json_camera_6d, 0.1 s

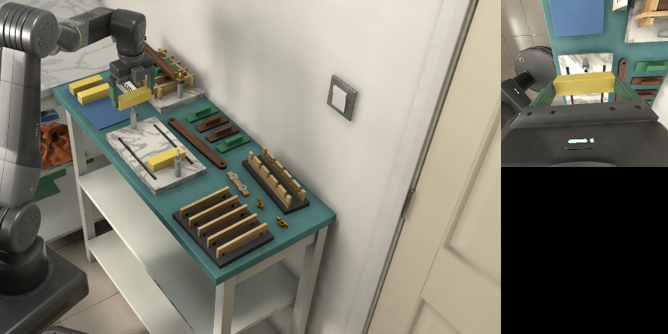R -330 -198 1824, -8 74 66, 77 -38 51, 104. Base. Camera 1234, 7 -74 -66
{"arm": {"position": [-0.330, -0.198, 1.824], "rotation": [-0.632, -0.551, 0.545, 0.771, -0.377, 0.513], "gripper": 0.104}, "base": [0.000, 0.000, 0.000]}

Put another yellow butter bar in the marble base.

{"arm": {"position": [-0.304, -0.160, 1.812], "rotation": [-0.619, -0.557, 0.554, 0.782, -0.367, 0.504], "gripper": 0.098}, "base": [0.000, 0.000, 0.000]}
